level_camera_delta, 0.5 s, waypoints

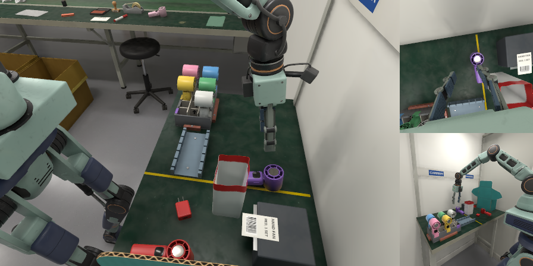R 166 413 409, 18 98 -6, -6 -5 -100, 62. Base. Camera 1362, -1 71 71, 100 1 0

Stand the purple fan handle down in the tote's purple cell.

R524546444503505515500 B500500500
